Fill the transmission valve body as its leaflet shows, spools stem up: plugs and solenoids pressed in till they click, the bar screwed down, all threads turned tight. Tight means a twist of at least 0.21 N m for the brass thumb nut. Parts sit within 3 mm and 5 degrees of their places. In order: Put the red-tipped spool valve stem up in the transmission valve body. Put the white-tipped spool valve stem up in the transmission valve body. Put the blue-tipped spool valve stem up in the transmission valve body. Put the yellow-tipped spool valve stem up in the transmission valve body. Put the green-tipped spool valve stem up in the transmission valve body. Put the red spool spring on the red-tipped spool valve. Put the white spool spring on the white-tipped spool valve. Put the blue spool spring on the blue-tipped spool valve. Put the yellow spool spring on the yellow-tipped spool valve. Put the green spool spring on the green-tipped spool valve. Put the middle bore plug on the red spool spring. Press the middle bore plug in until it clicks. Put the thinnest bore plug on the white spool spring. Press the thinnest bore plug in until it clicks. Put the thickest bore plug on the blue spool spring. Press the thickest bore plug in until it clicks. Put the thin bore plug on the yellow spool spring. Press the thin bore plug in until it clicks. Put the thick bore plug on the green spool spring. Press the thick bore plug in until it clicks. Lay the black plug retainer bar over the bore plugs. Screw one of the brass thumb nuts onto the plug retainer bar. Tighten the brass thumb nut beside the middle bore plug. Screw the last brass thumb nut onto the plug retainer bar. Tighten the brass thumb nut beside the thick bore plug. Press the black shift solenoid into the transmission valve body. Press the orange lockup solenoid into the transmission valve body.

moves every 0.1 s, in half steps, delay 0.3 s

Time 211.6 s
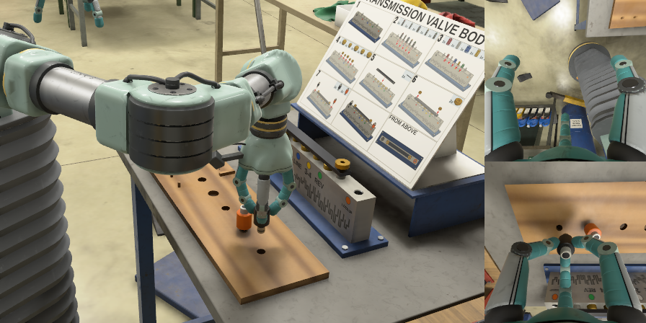C528 R513636463500600500510500600022t500481646i518510646m484509646e481570399 L408590587500600500579500439142t500582647i571459647m429459647e342543609

R489462634e563532627
R489464634
R491466636
R493470637
R495472637
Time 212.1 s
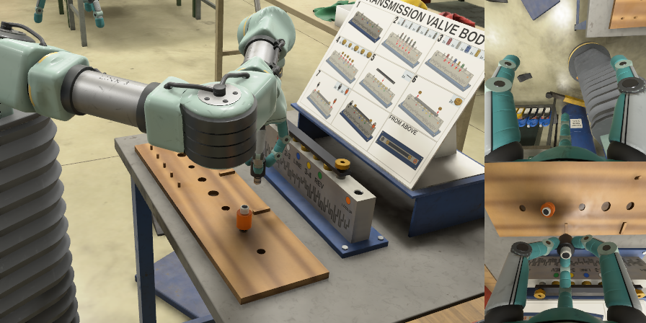C528 R512627489500600500510500600022t500481646i518510646m484509646e494578419 L408590587500600500579500439142t500582647i571459647m429459647e342543609

R495476637
R497476637
R501480636
R505482636
R511488635
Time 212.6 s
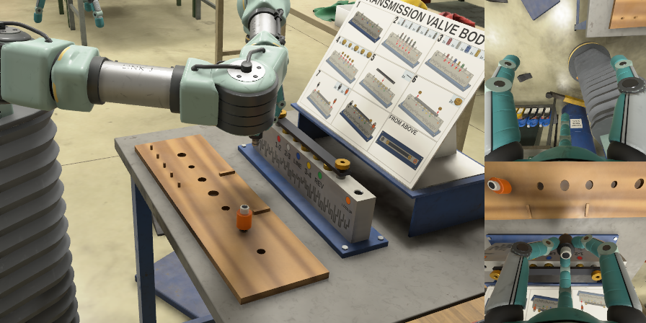C528 R512622518500600499510501600022t500481646i518510646m484509646e502579447 L408590587500600500579500439142t500582647i571459647m429459647e342542609

R520494633e478474638
R526502616
R533506588
R528508555i482492490
R518506525
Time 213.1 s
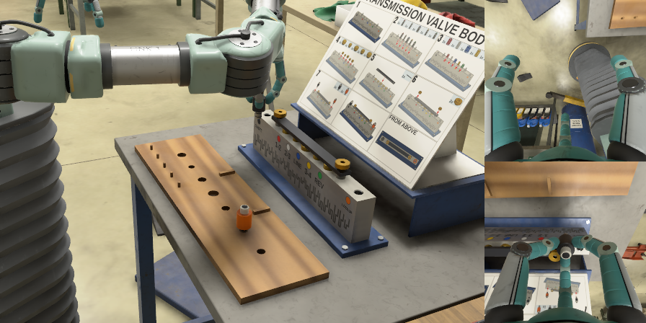C528 R515620546499600499510501600022t500481646i518510646m484509646e501576476 L408590587500600500579500439142t500582647i571459647m429459647e342542609

hold
hold
hold
hold
R496498499t500516492i478489487m522488486
